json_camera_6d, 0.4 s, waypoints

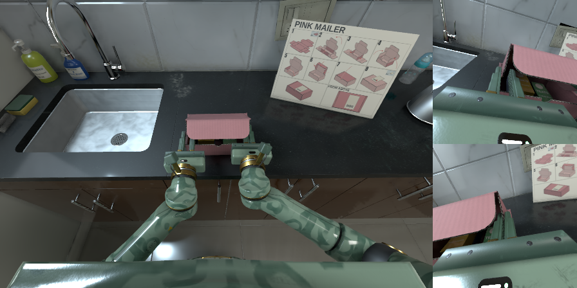R 101 -48 585, 1 -81 59, 100 1 0, 2. L -90 -27 574, -2 -82 58, 100 -2 0, 16. Base. Head 0 54. Camera 1406, 0 -58 -81
{"right": {"position": [0.101, -0.048, 0.585], "rotation": [0.006, -0.589, -0.808, 1.000, 0.009, 0.001], "gripper": 0.002}, "left": {"position": [-0.090, -0.027, 0.574], "rotation": [-0.008, -0.578, -0.816, 1.000, -0.018, 0.003], "gripper": 0.016}, "base": [0.000, 0.000, 0.000], "head": [0.000, 0.948]}

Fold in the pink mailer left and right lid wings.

{"right": {"position": [0.101, -0.049, 0.584], "rotation": [0.003, -0.584, -0.811, 1.000, 0.010, -0.004], "gripper": 0.004}, "left": {"position": [-0.130, -0.018, 0.540], "rotation": [-0.027, -0.674, -0.738, 0.984, 0.114, -0.140], "gripper": 0.008}, "base": [0.000, 0.000, 0.000], "head": [-0.001, 0.948]}
